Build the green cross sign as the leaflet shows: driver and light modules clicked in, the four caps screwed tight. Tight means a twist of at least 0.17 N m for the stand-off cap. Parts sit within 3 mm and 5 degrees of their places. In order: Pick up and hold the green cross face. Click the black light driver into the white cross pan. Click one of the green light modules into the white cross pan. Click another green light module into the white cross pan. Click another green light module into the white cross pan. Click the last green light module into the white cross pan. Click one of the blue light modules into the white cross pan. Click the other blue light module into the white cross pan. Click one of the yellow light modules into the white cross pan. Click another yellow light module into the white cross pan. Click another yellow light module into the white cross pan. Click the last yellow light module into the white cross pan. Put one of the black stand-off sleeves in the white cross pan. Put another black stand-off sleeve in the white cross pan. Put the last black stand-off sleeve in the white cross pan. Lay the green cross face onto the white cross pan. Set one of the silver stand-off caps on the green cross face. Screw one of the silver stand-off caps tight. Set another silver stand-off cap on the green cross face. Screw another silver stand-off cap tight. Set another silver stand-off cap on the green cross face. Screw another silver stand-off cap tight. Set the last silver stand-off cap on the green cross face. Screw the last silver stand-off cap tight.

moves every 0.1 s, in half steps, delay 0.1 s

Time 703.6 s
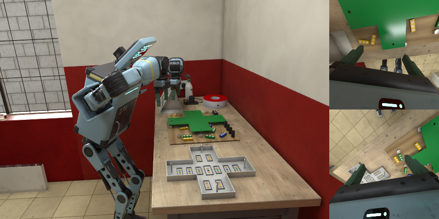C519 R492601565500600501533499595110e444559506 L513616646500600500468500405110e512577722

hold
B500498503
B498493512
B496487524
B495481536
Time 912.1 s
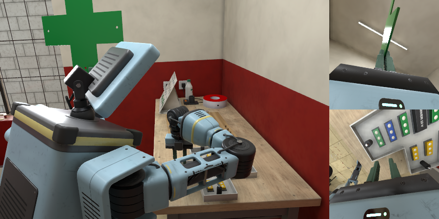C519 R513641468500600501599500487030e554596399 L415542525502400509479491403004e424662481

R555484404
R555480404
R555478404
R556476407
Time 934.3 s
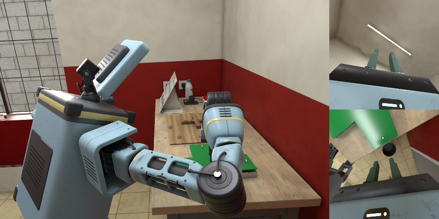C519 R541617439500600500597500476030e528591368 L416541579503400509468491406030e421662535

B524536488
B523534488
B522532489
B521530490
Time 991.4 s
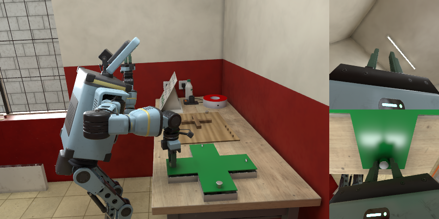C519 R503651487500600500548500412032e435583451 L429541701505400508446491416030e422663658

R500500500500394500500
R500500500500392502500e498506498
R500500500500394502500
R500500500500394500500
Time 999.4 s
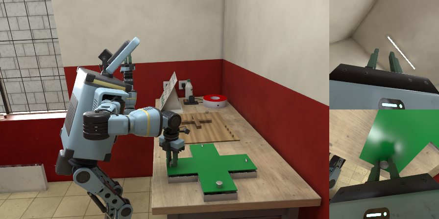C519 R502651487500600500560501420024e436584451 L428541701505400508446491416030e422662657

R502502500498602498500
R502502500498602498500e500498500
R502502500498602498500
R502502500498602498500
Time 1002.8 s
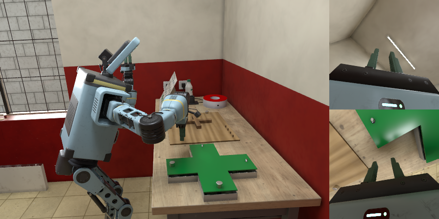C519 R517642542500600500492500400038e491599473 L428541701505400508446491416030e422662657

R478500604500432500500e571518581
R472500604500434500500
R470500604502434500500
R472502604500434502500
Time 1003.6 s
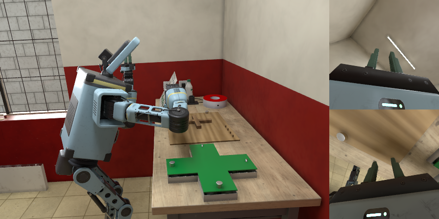C519 R506642588500600500581500442038e514602515 L428541701505400508446491416030e422662657

R484500605500434500500
R483506599500438500500
R482514585502446500500
R484526563502458500500
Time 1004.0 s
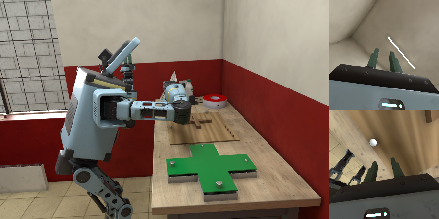C519 R502643610500600499599500486038e516603537 L428541701505400508446491416030e422662657

R488534543502472500500
R494534524502484500500
R497530508
R500518502
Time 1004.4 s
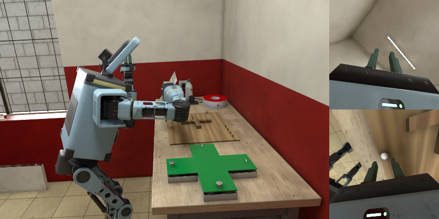C519 R500650618500600500600500505038e515606542 L428541701505400508446491416030e422662657

R500506500
hold
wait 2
R502508500
R502518500
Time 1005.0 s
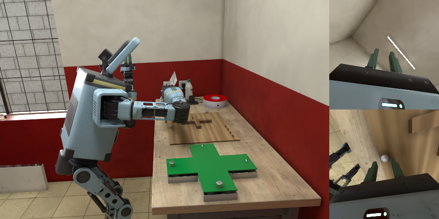C519 R500651618500600501600500504038e515607542 L428541701505400508446491416030e422662657

R502530500498500500500
R502536502
R502534502
R500526500
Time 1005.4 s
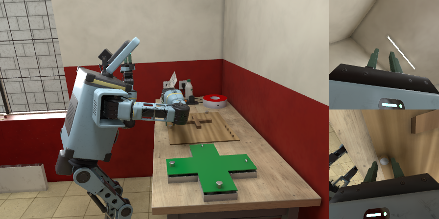C519 R500658618500600500600500504038e514610543 L428541701505400508446491416030e422662657

R500514498
R500504500
hold
R500500500500500500462
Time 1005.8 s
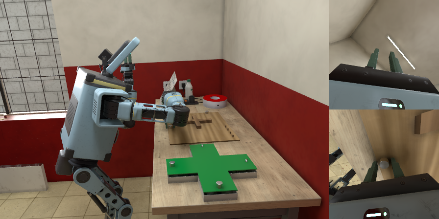C519 R501661618500600500600500504038e514611542 L428541701505400508446491416030e422662657

R500500500
hold
hold
hold
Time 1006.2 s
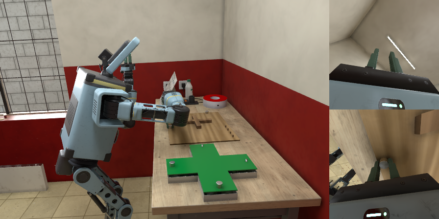C519 R501661618500600500600500504024e514611542 L428541701505400508446491416030e422662657

hold
R500484500
R500462500
R500438500
R500422496500498500500
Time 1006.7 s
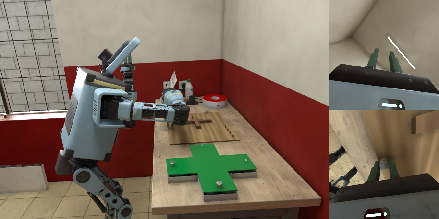C519 R501653618500600500600500504024e515608543 L428541701505400508446491416030e422662657

R507418487500490500500e509444491
R515424471500480500500e509432473
R525446450500466500500e505450448
R535466431500452500500
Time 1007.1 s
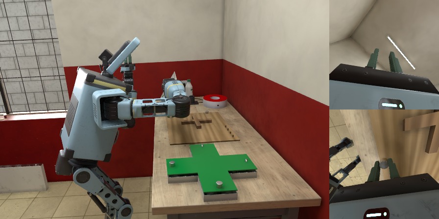C519 R504637612501600500598499519024e516596537 L428541701505400508446491416030e422662658

R542486414498440502500
R545496404498432502500
R547500402500430500500
R549500402500430500500
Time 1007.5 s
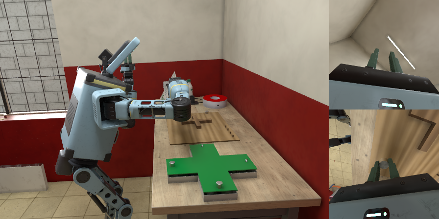C519 R513636592500600501578500563024e514596516 L428541701505400508446491416030e422662657

R549500400498428500500
R548502400498428500500
R547500402498428500500
R547500402498428500500
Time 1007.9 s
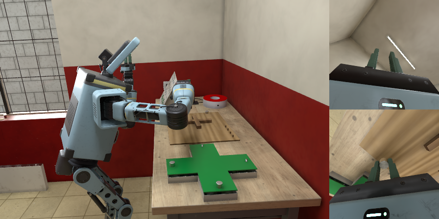C519 R524636571500600501535500594024e508597497 L428541701505400508446491416030e422662657

R549500402498428500500e460492430
R549500402500430500500
R547500402500430500500
R545502404498430500500
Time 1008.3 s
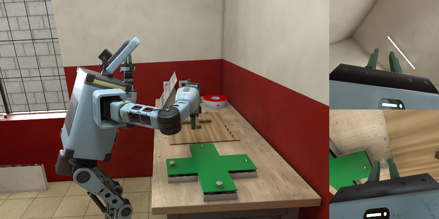C519 R535636550500600501483499599024e499596482 L428541701505400508446491416030e422662657

R542504416498438500500
R534510433500450500500
R522514454500464500500
R513512471498478500500
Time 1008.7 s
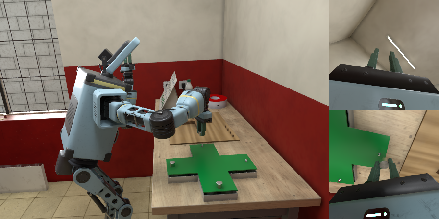C519 R543638535500600501448499586024e493596476 L428541701505400508446491416030e422662657

R507506487498490500500
hold
R500502502
hold
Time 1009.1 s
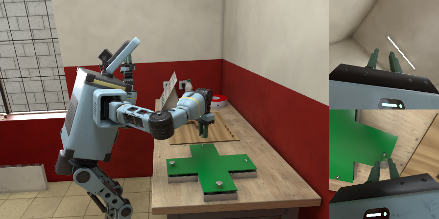C519 R544639533500600500444500583024e493596476 L428541701505400508446491416030e422662657

hold
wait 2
R494516495
R489532493
R491536493
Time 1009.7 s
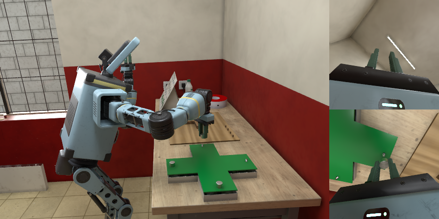C519 R543641532500600500444500583024e492597474 L428541701505400508446491416030e422662657

R496530498
R500522502
R504516502
R504512502
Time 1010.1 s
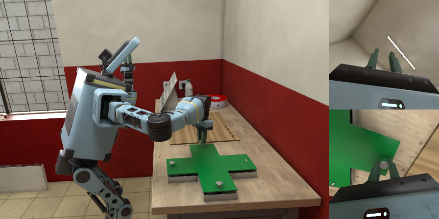C519 R542647532500600500444500583024e491598474 L428541701505400508446491416030e422662657

R502510502
R502506502
R504506502
R502510502
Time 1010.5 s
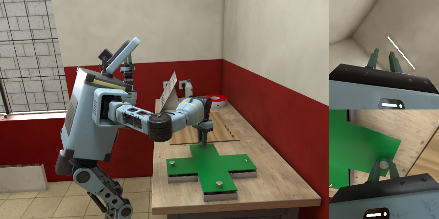C519 R543649532500600500445500583024e492598474 L428541701505400508446491416030e422662657

R500510500
R498506498
hold
hold
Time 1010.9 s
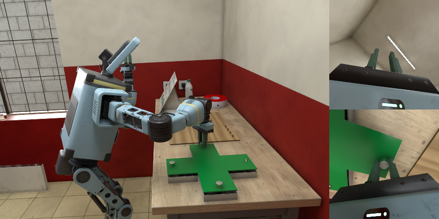C519 R543650533500600500444500583024e492599474 L428541701505400508446491416030e422662657

hold
R500502500500544500500
R500502500500588500500
R500502500500604500500
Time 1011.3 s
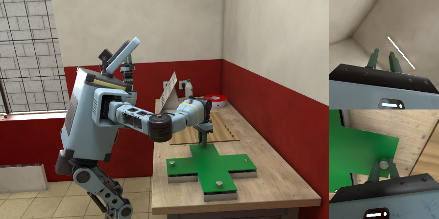C519 R543650532500600500473500596024e492599474 L428541701505400508446491416030e422662657

R500504500500606498500e498494498
R500504500500606498500
R500504500500608498500
R500504500500608500500
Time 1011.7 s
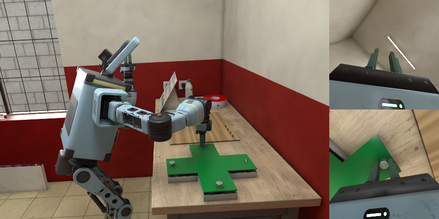C519 R543650532500600500550500586024e492598474 L428541701505400508446491416030e422662657

R500504502502606500500
R500504502500606498500
R500504502500606498500
R502504502500608498500
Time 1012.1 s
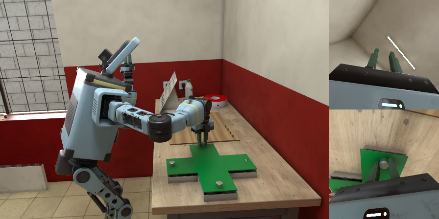C519 R542650532500600500597500525024e492599474 L428541701505400508446491416030e422662657

R502504502500608498500e502492500
R502504502500606498500
R502504502500606498500
R502504502500606498500
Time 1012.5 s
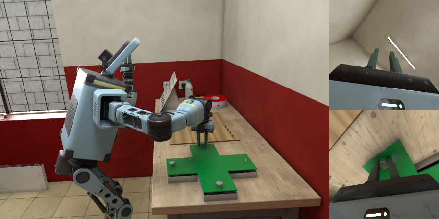C519 R542650532499600500585500448024e492598474 L428541701505400508446491416030e422663658

R502504502500606498500
R504504502500608498500
R504504502500608498500
R504504500498606498500
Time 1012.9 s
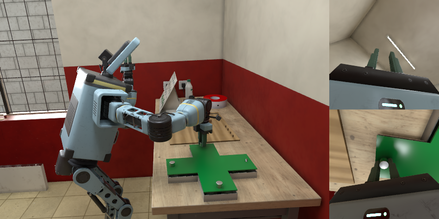C519 R542650532499600500522501402024e492599474 L428541701505400508446491416030e422663658

R504504500498606498500
R504504500498608498500
R504504500498608498500
R504504500498606498500e500494500
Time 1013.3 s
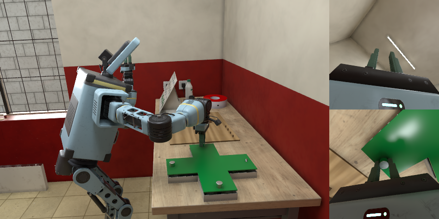C519 R542651533499600500445500416024e492599474 L428541701505400508446491416030e422663658

R504504500500606498500
R502504500500608500500
R502504500500608500500
R502504500500606498500
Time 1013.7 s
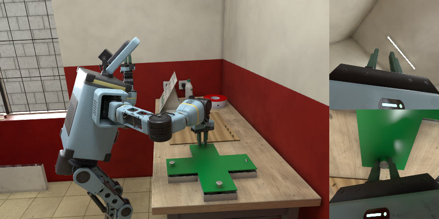C519 R542651533499600500402500481024e492599474 L428541701505400508446491416030e422662657

R502504498500598498500
R502504498500562500500
R502504498500524500500
hold
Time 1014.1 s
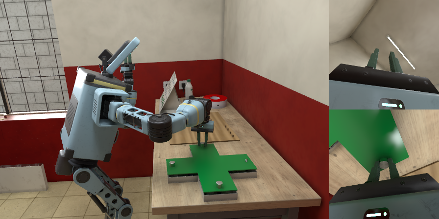C519 R542651533500600501404499528024e492599474 L428541701505400508446491416030e422662657

hold
R502502498500454500510
R500500498500410500509
R500498500500394500500
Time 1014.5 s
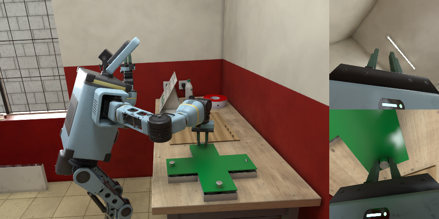C519 R543651532499600500400499496033e492599474 L428541701505400508446491416030e422662658

R500498500500392500500e500494500
R500500500500392500500
R502500500500394500500
R500502500500394500500
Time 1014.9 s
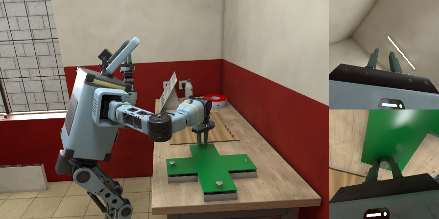C519 R543651532499600500433500426033e492599474 L428541701505400508446491416030e422662657

R500500500500394500500
R500498500500394500500
R500498500500392500500
R500500500500392500500e500496500
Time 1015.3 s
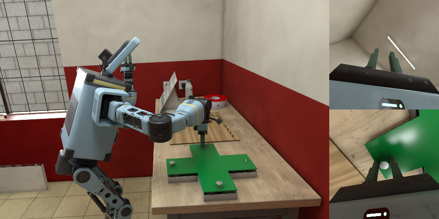C519 R543650532500600500506500400033e492599474 L428541701505400508446491416030e422662657

R500502500500394500500
R500500500500394500500
R500500500500394500500
R500500500500394500500
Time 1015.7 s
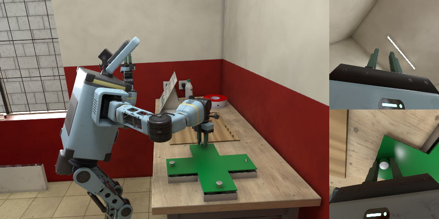C519 R543650532500600500576500435033e491599474 L428541701505400508446491416030e422662657

R500500500500392500500
R500500500498392500500e502492500
R500500500498394500500
R500500500500394502500
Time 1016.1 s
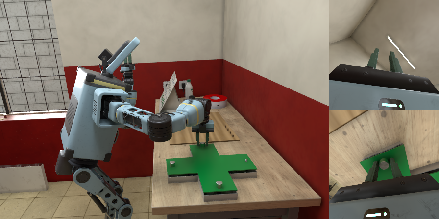C519 R543651532501600500600499509033e492598474 L429541701505400508446491416030e422663658

R500500500500394502500
R500502500500394502500
R500500500500392500500
R500500500500392500500
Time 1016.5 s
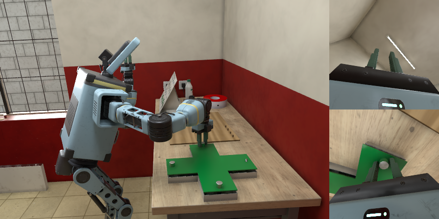C519 R543651532500600500563500578033e491599474 L428541701505400508446491416030e422663658

R500500500500394500500
R500500500500394502500
R500500500500394502500
R500500500500394500500e500494500
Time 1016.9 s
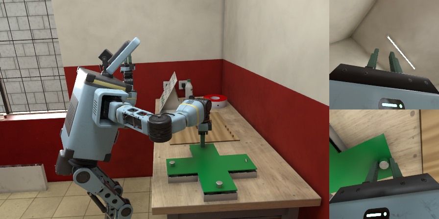C519 R543651532500600500489499599033e492599474 L428541701505400508446491416030e422663658

R500500500500408500467
R500500500500482500500
R500502500500560500500
R500502500500598500500
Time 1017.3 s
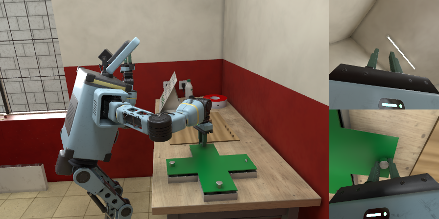C519 R543650532500600501473500596024e491598474 L428541701505400508446491416030e422662657

R500502500500608500500
R500502500500608500500
R500502500500608500500
R500502502500606500500e500496500
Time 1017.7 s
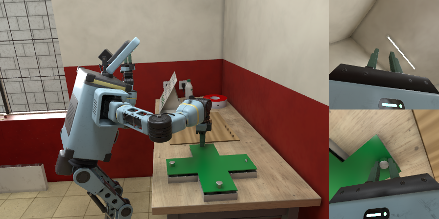C519 R543650532500600500550500586024e491599474 L428541701505400508446491416030e422662657

R500502502500606498500
R500502502500606498500
R500502502500608500500
R502502502500608498500
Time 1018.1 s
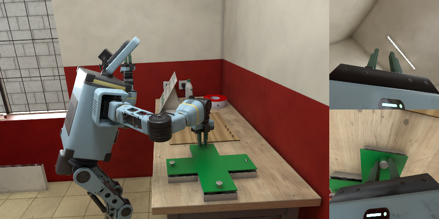C519 R542650532500600500597500524024e492599474 L428541701505400508446491416030e422662657

R502502502500606498500
R502502502500606498500
R502502502500606498500e502492500
R502502502500606498500
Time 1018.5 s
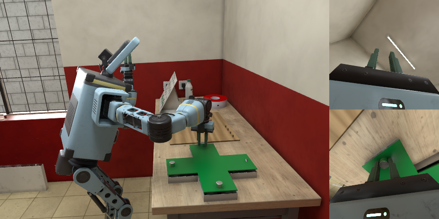C519 R542650532499600500585500448024e492598474 L428541700505400508446491416030e422662657

R502502502500608498500
R504502502500608498500
R504502502498606498500
R504502500498606498500
